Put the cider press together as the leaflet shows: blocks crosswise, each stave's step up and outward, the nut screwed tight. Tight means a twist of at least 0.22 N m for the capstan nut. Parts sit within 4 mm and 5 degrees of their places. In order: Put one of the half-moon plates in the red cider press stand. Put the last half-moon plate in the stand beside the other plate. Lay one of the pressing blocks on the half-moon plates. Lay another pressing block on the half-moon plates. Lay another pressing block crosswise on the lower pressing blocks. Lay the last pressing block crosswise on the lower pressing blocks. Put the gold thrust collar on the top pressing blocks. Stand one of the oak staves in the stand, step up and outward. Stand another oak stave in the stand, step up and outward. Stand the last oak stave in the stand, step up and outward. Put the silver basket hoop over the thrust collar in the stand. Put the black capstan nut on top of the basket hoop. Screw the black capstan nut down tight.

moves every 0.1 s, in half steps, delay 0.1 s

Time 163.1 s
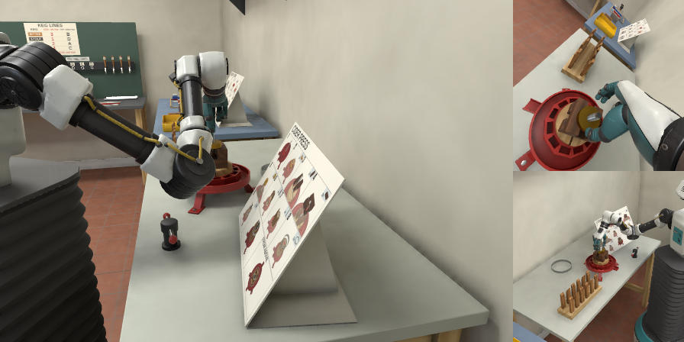C519 R464562523499600500491500600063t515508624i524586625m506586625r490541566l479539560e459566440

R478488523500540503500
R477490528500542503500
R478496535500540503500
R475502543500540503500
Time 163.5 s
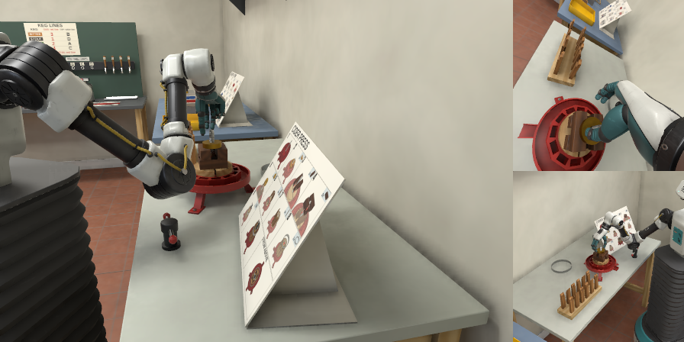C519 R460560529496600501520499598063t515508624i524586625m506586625r490541566l479539560e443574457

R475506549499542501500
R475508555499542501500
R473510556500542500500
R475510555501540501500
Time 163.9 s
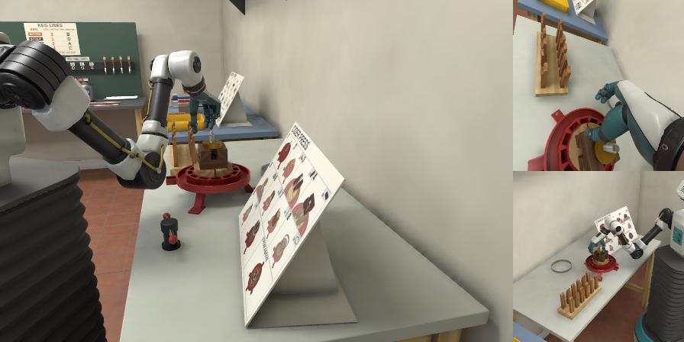C519 R455562540494600502548501588063t515508624i524586625m506586625r490541566l479539560e421575474

R475508555503540500500
R476510556503540500500
R473510556503540500500
R473510556501542501500
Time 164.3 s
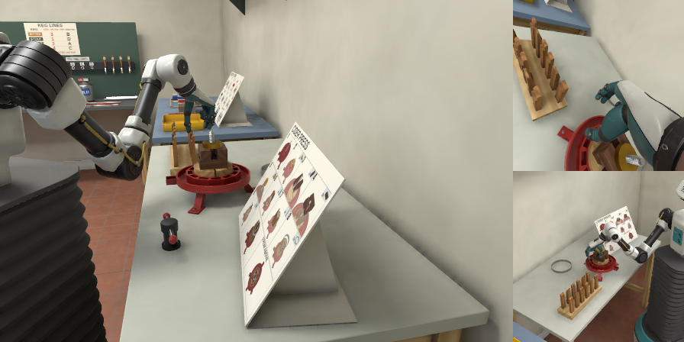C519 R450565552494600506571500570063t515508624i524586625m506586625r490541566l479539560e406571482

R475510555503542500500
R475512555503540500500
R475512555503540500500
R475512552503540500500
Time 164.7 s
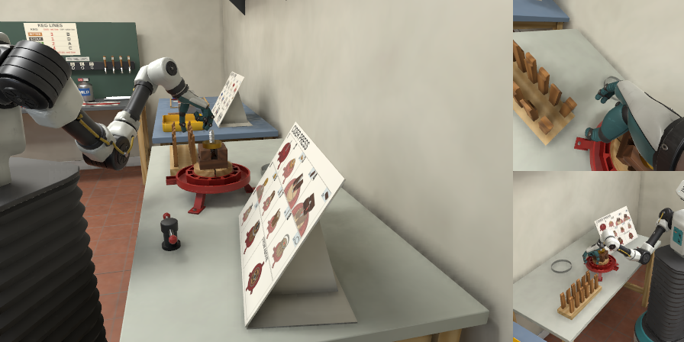C519 R446568562495600508587500550063t515508624i524586625m506586625r490541566l479539560e399567487

R476514550503538500500
R478516543504532502500
R484516532503524500500
R488514517503514500500
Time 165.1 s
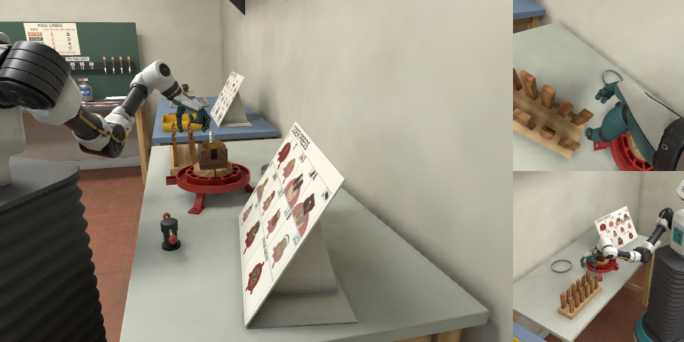C519 R441572573497599511597500525063t515508624i524586625m506586625r490541566l479539560e394559493

hold
hold
hold
hold
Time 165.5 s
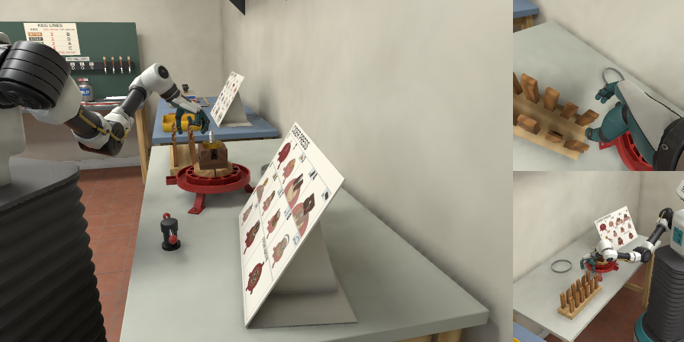C519 R441573574497599512597500523063t515508624i524586625m506586625r490541566l479539560e394558493

R500518500t500512500i500488500m500488500
R500538500
R500546497t500511500i500488500m500488500
R499534499t500510500i500488500m500487500
